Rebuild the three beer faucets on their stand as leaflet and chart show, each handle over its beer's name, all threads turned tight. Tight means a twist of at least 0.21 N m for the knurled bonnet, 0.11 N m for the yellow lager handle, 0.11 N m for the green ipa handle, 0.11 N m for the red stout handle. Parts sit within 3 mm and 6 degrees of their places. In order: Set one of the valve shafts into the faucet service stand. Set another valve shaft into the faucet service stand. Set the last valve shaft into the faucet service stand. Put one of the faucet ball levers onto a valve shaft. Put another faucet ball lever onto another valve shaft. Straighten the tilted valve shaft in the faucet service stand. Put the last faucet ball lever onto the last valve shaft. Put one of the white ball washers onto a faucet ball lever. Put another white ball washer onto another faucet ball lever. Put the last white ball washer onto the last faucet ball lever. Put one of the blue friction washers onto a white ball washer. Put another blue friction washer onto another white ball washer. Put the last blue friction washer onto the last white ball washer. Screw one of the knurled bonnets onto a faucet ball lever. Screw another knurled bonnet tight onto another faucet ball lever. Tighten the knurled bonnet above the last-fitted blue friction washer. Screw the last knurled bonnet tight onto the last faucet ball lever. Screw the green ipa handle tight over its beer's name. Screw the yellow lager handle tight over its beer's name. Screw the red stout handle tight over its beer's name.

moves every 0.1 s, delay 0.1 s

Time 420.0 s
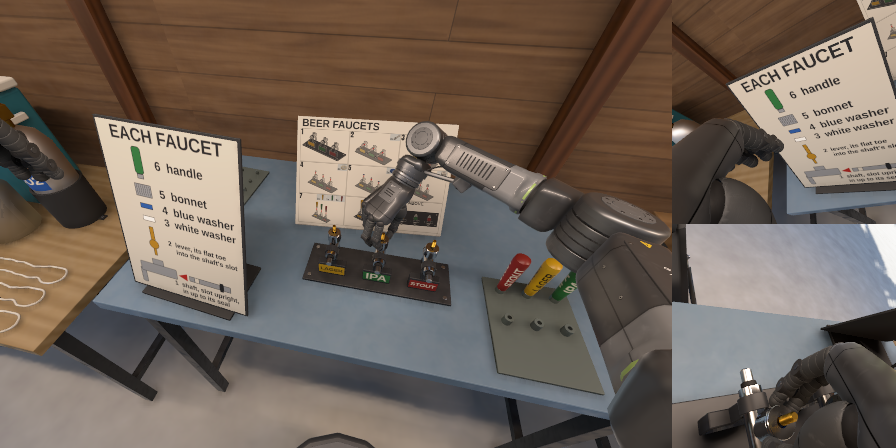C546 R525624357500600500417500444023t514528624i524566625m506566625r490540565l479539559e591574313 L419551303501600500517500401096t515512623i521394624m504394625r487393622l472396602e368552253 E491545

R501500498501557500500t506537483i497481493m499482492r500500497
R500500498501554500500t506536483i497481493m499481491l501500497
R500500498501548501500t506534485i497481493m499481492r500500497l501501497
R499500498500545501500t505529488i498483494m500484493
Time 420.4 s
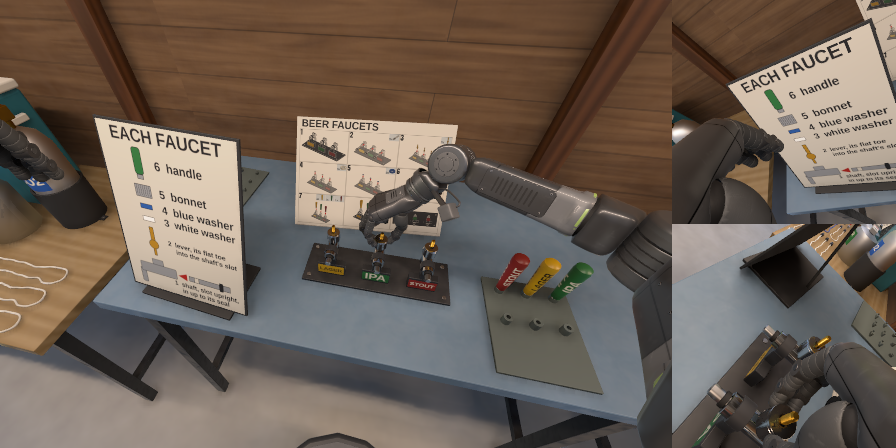C546 R525624357501600500401501515020t514531623i524565625m505566625r491541563l479539557e606573304 L419550303500600500517500401096t515512623i521394624m504394625r487393622l472396602e368552253 E491545

R499500498500544500500t504525491i498486496m500487495r499500497l500500498
R499500498500544500500t503520493i498489497m500489496r499500497l500500498
R499501498501544500500t502515496i498491498m500492498l500500498
R499501498501549500500t502512497i498493498m501493498r500501497l500501498
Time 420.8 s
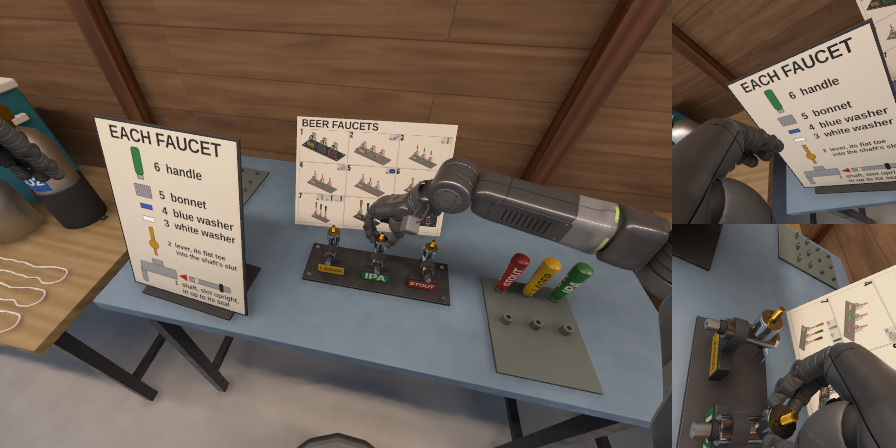C546 R525624356500600499427500569020t515530623i524565625m505566625r490540560l479540554e610572300 L419551303500600500517500401096t515512623i521394624m504394625r487393622l472396602e368552254 E491545

R499501498500554499500t502509498i499494498m501494498l500501498
R500501499500557499500t502508498m500495498
R500501499500558499500m500494498r500501499l500501499
R500500498501542499500t502513496i498491498m500492497r500502499
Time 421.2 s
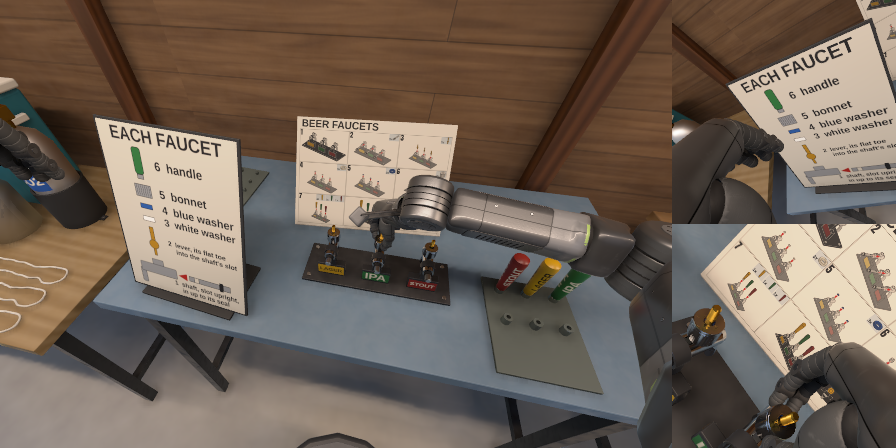C546 R525624356500600499489501599022t515529624i524566625m506566625r490541557l478541552e603578305 L419551303500600500517500401096t515512623i521394624m504394625r487393622l472396602e368552254 E491545

R500500498501520499500t502518494i498489497m500490496
Rt502520494i498488497m500489496
R501500498500501500500
hold
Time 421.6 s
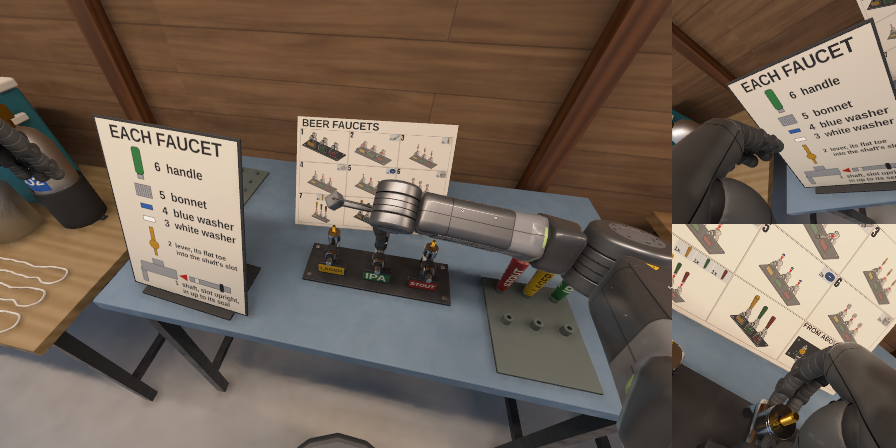C546 R525624356500600500526500597021t515530624i524566625m506566625r490543556l478542551e595581309 L419551303500600500517500401096t515512623i521394624m504394625r487393622l472396602e368552253 E491545

Rt502517494
R501500499500499499500t501511497i499493498m500494498
R501500499500495499500t500502500i500499500m500499500
R501500499500484500500t500499500i500501500m500501500e512492495
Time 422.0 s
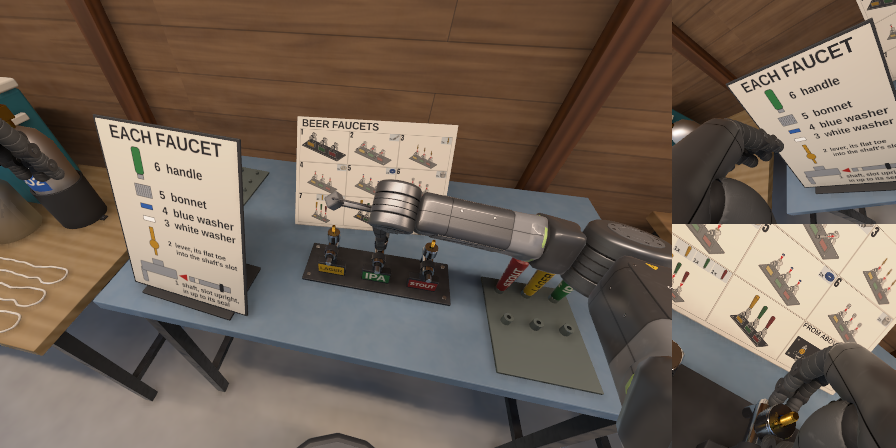C546 R525624356500600500525500597021t515530624i524566625m507566625r490543556l478542551e594581309 L419551303500600500517500401096t515512623i521394624m504394625r487393622l472396602e368552253 E491545

R501500499499465500500t500499500i500502500m500502500
R501500499499449500500t500498500i500502500m500502500
R501499499500444501500i500502500m500502500
R502498499500446501500e526479484
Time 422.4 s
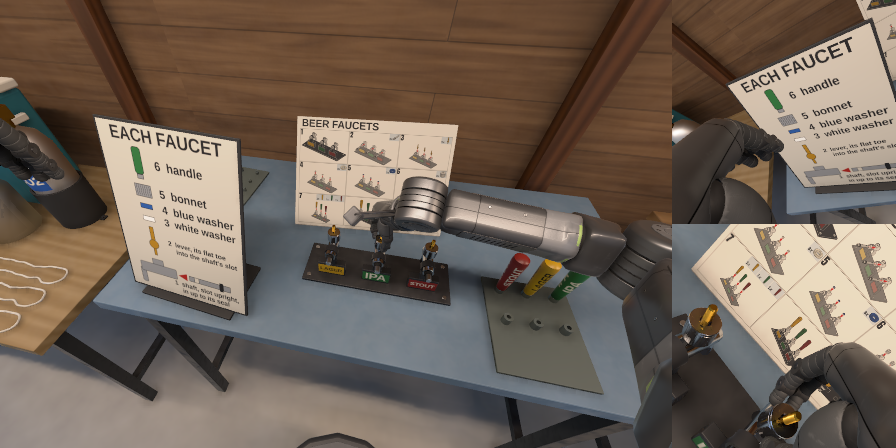C546 R525625356501600499476501597026t516528624i524569626m506569625r490543556l478542551e603577305 L419550303500600500517500401096t515512623i521394624m504394625r487393622l472396602e368552254 E491545

R501497500500450501500
R501497500500454501500
R501498501500456501500
R501498501501456502500
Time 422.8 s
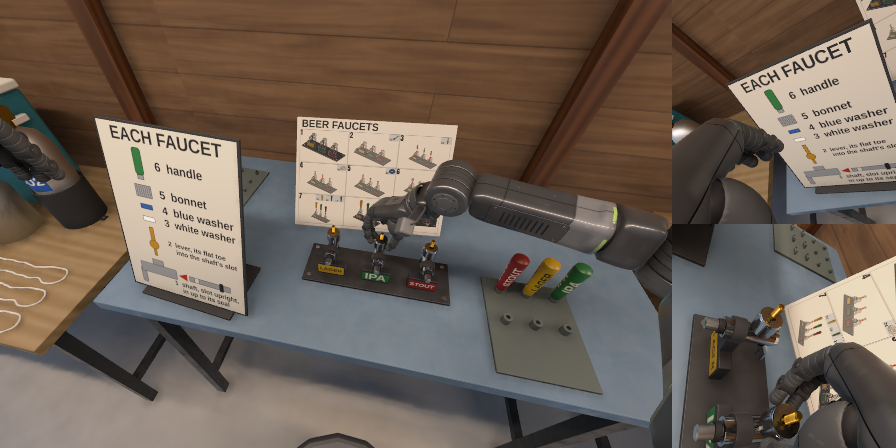C546 R525625356501600499421502561028t515527624i524570626m506570626r490543556l478542551e610571301 L419551303500600500517500401096t515512623i521394624m504394625r487393622l472396602e368552253 E491545

R500498501500456502500
R501498500500453501500t500498500m500499500r500499504l500499503
R501498500500447500500
R500499500500441500500r500497504l501498506
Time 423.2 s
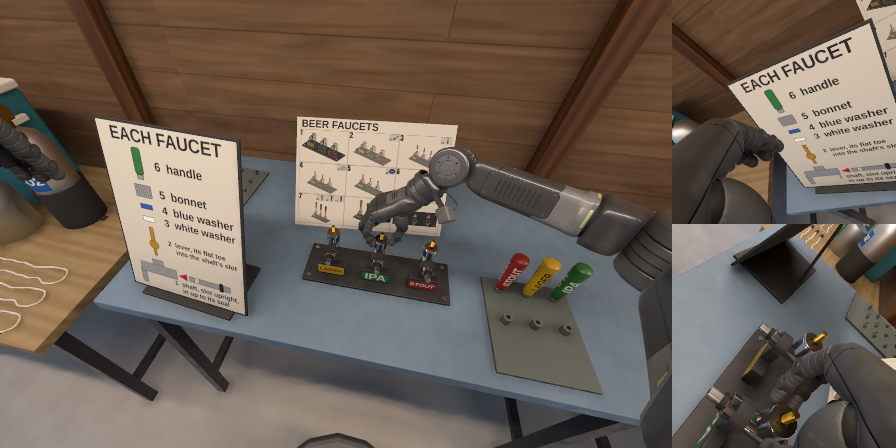C546 R525624357500600500400500504029t515526624i524570626m506570625r490542558l478541553e605572304 L419551303500600500517500401096t515512623i521394624m504394625r487393622l472396602e368552253 E491545

R500499500500439500500r500499505
R500498500500451500500t500504501i499495500m500495500r500499506l501499505
R500498499500477500500t500509498i499494498m500495498r500500504l500500502
R501499498500507499500t500501500i500498500m500498500r500500502l500500501
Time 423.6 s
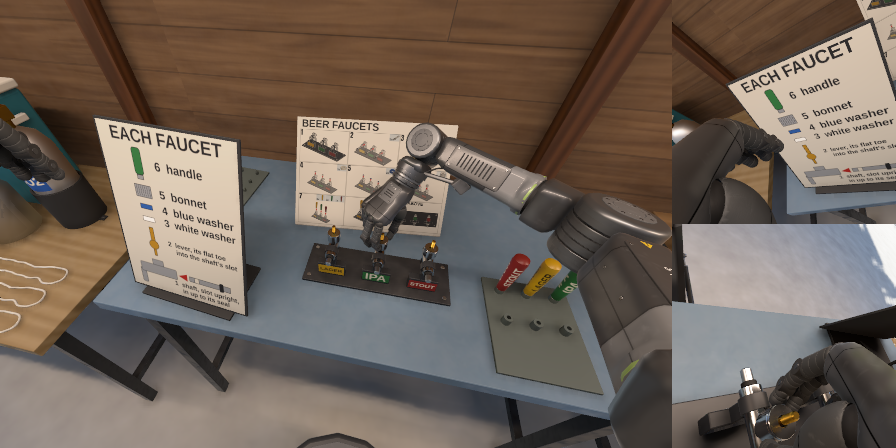C546 R525624357499600500422499437025t515527625i524567626m506568626r490540565l479539559e589574314 L419551303500600500517500401096t515512623i521394624m504394625r487393622l472396602e368552253 E491545

R502500498500535499500t500506498i500496499m500497499e531500483
R502499498500552500500t502517495i499492498m499492497r500500498l500500498
R502499498501557500500t503529489i498486495m499486494r500500497
R500499499501556500500t505532487i497484495m499483493l501500497
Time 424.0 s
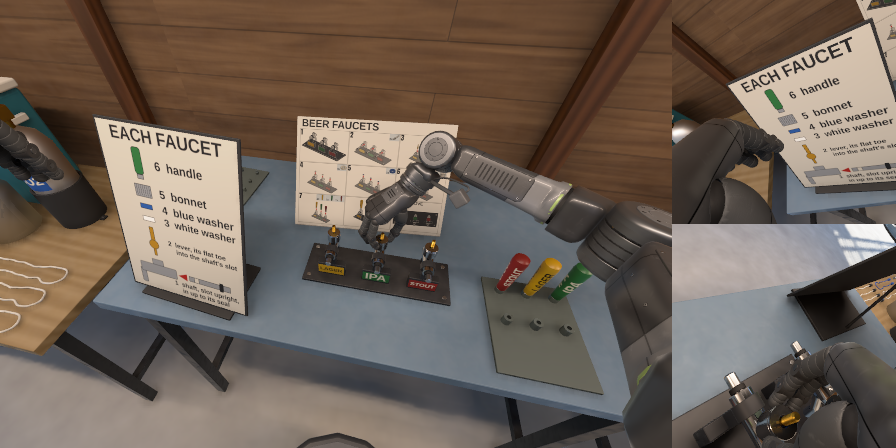C546 R525624357501600500402500480021t514530623i524565625m506567625r490540564l479539558e597574309 L419550303500600500517500401096t515512623i521394624m504394625r487393622l472396602e368552253 E491545

R500499499501551501500t505529488r500500497
R500499499501547501500t505528489i498485495m500484493r500500497l501501498
R500499499501543500500t504524491i498488496m500488495r500500497l500501498
R500500499500543500500t503519494i498490497m500490496r500500497l500500498
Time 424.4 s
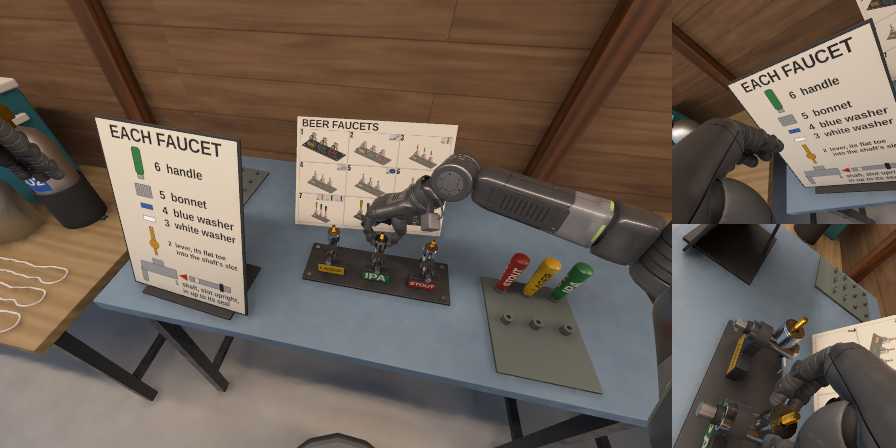C546 R525624357500600500411500546020t515531624i524564625m506566625r490540561l479540555e609572301 L419551303500600500517500401096t515512623i521394624m504394625r487393622l472396602e368552254 E491545

R500500498500544500500t503515495i498492498m500492497l500500498
R500500498500547500500t502513496i499493498m500493497r500501497l500501498
R500500499501551500500t502511497i499493498m500493498l500501498
R500500499501556500500
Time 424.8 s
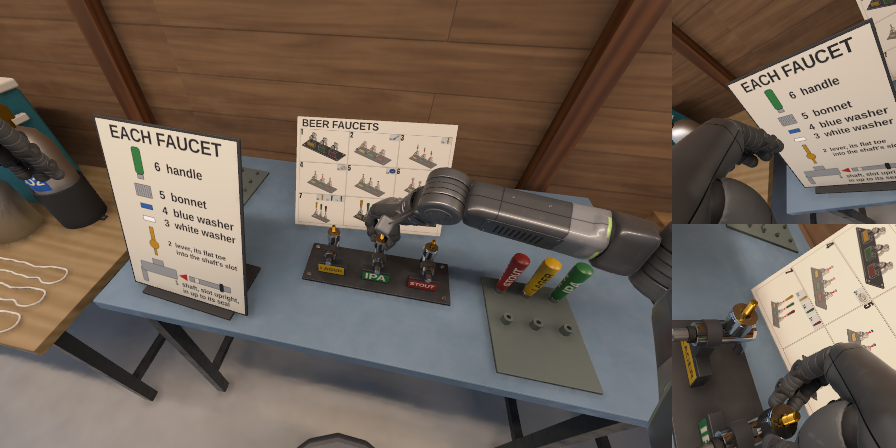C546 R525624356500600500454500589021t515530623i524566625m506567625r491541557l479541552e609573301 L419551303500600500517500401096t515512623i521394624m504394625r487393622l472396602e368552254 E491545

R500500499500559500500t502514496i498491498m500491497r499501499l500501499
R500499499500549500500t501508498i499495499m500495498r500501500e464514521
R501499499500524499500t500501500i500499500m500499500r500500501l500500501
R501499499500493499500t500499500i500501500m500501500r500499501l500499501
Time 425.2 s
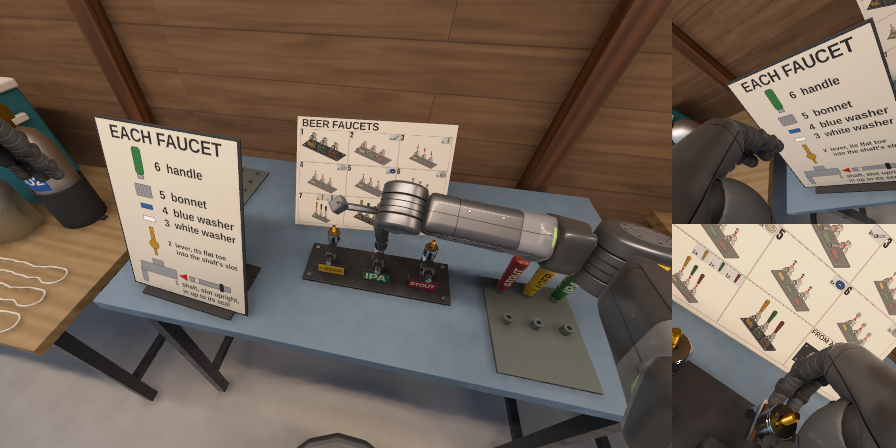C546 R525624356499600501522500598021t515530624i524565625m506567625r490542557l478542551e597580308 L419551303500600500517500401096t515512623i521394624m504394625r487393622l472396602e368552253 E491545

R502500498499464499500t500499500i500502500m500502500
R502500498499448500500t500499500i500503500m500503500e536483479
R502500499499444500500t500499500
R501499499500446501500e525479485
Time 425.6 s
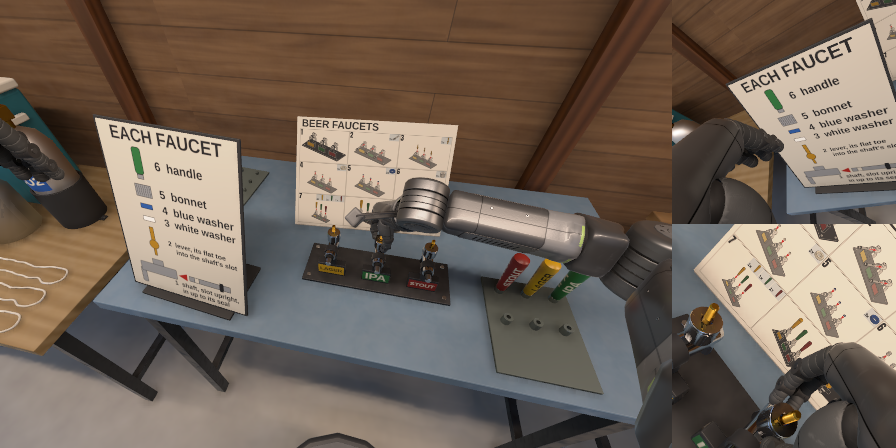C546 R525625356501600499474501597026t515528624i524569626m506570625r490541557l478541552e603577304 L419551303500600500517500401096t515512623i521394624m504394625r487393622l472396602e368552254 E491545

R500498500500450501500
R501498500500455501500
R501498501500457501500
R501498501500457501500t500498500m500499500r500500502l501500502
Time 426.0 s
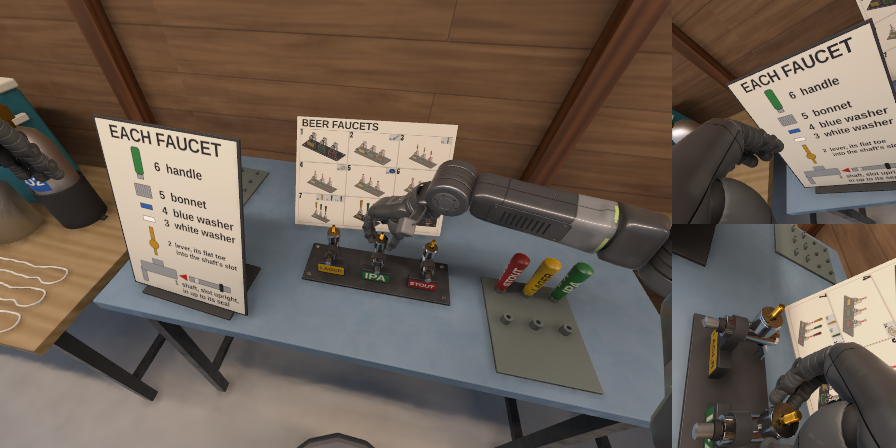C546 R525625356501600500420501560028t515527624i524569626m506570626r490541557l478541552e610571301 L419551303500600500517500401096t515512623i521394624m504394625r487393622l472396602e368552254 E491545

R500497501500457502500
R500498500500453501500
R500499500500447500500r500500502l500500502
R500499500500442500500i499500500
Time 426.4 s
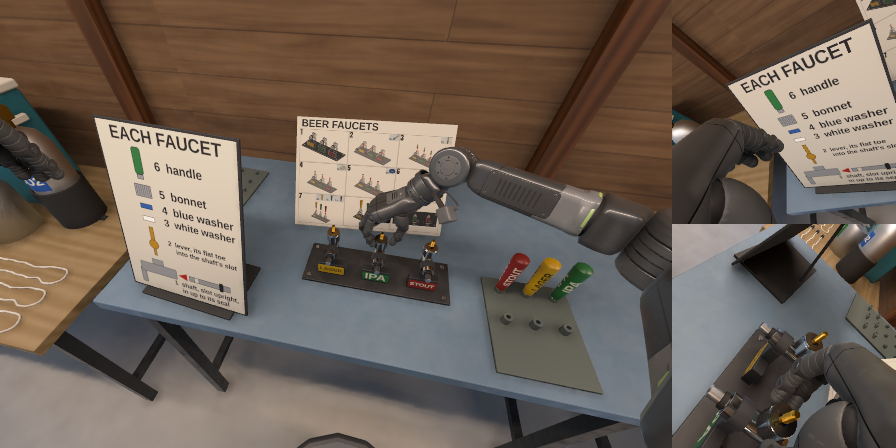C546 R525624357500600500400500503029t515526624i524569626m506570626r490541560l479541554e606572304 L419550303500600500517500401096t515512623i521394624m504394625r487393622l472396602e368552254 E491545

R500498500499439500500r500500502
R500498500499450500500t500503501i500495500m500495500r500500505l500499504
R500498499500476500500t500508499i499495499m500495499r500500504
R502499498500507499500t502524492i498487496m500488495r500500501l501499501
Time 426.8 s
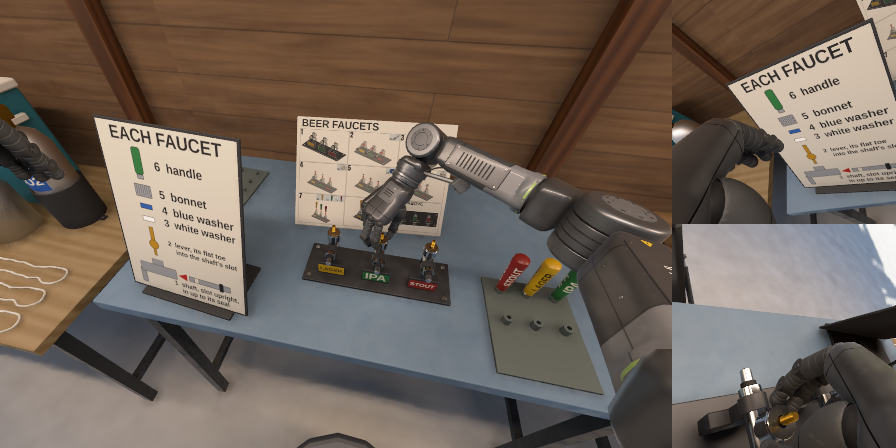C546 R525624357499600499423499437025t515527624i524567626m506567626r490540564l478540558e589574314 L419551303500600500517500401096t515512623i521394624m504394625r487393622l472396602e368552253 E491545

R502499498501536499500t503530488i498484495m499486494r500500497l501500497
R502500498501552500500t503522492i499489497m500490496e543499475
R501499498501557500500t503523492i498488497m500489496r500500497
R500499498500556501500t503521493m500490496r500500497l500500498
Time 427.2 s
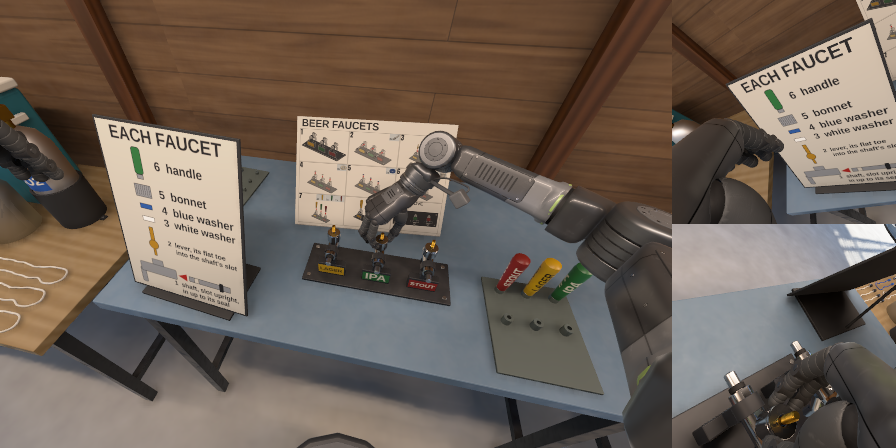C546 R525624357500600500402501479020t514530624i524565625m506566625r490540562l479540556e597574309 L419550303500600500517500401096t515512623i521394624m504394625r487393622l472396602e368552253 E491545

R500499498500551501500t503518494i498489497m500491497l500501498
R500500498500547501500t503515495i499492497m500493497r500500497l500501498
R500500498500545500500t503511497i499493498m500494498l500501498
R500500498501544500500t502510497i499494498m500495498r500501498l500501498
